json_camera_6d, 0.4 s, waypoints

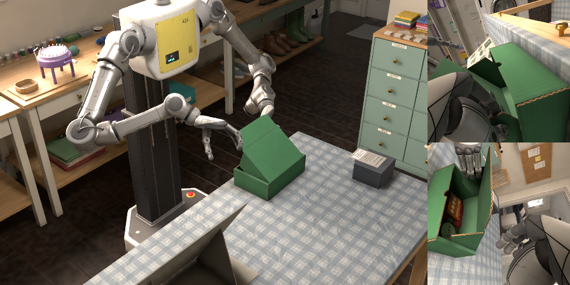R 37 30 1750, 34 94 -2, 93 -33 13, 87, tips 10 -1 134, 25 103 136, 7 102 135, -12 103 132. L 257 -11 1960, 65 65 -39, 72 -36 60, 0, tips 18 -48 131, 24 -61 134, 6 -61 135, -11 -63 131. Base. Camera 2059, -4 -84 -55
{"right": {"position": [0.037, 0.030, 1.750], "rotation": [-0.118, 0.067, 0.991, 0.935, -0.330, 0.134], "gripper": 0.087, "thumb": [0.010, -0.001, 0.134], "index": [0.025, 0.103, 0.136], "middle": [0.007, 0.102, 0.135], "ring": [-0.012, 0.103, 0.132]}, "left": {"position": [0.257, -0.011, 1.960], "rotation": [-0.250, 0.671, 0.698, 0.717, -0.356, 0.599], "gripper": 0.000, "thumb": [0.018, -0.048, 0.131], "index": [0.024, -0.061, 0.134], "middle": [0.006, -0.061, 0.135], "ring": [-0.011, -0.063, 0.131]}, "base": [0.000, 0.000, 0.000]}

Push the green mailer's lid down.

{"right": {"position": [0.064, 0.014, 1.720], "rotation": [0.146, -0.353, 0.924, 0.989, 0.034, -0.143], "gripper": 0.104, "thumb": [0.008, -0.015, 0.130], "index": [0.025, 0.116, 0.133], "middle": [0.007, 0.118, 0.132], "ring": [-0.012, 0.118, 0.129]}, "left": {"position": [0.258, -0.011, 1.960], "rotation": [-0.252, 0.670, 0.698, 0.716, -0.355, 0.601], "gripper": 0.000, "thumb": [0.023, -0.075, 0.115], "index": [0.022, -0.045, 0.127], "middle": [0.006, -0.053, 0.131], "ring": [-0.011, -0.062, 0.131]}, "base": [0.000, 0.000, 0.000]}
